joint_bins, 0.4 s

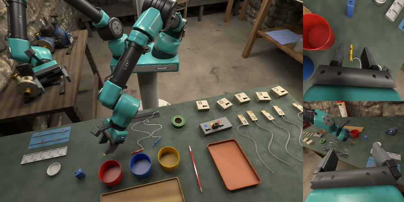R joints 24 22 112 92 51 35, 583 -320 222, 76 62 -21, 63 -77 2, 94. L joints -23 62 75 14 13 135, 772 -111 48, 43 -52 -74, -77 -64 0, 46. Camera 1074 113 633, -68 -6 -73, -2 100 -6

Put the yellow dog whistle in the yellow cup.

128 128 128 128 128 128 255 128 130 128 128 125 128 91
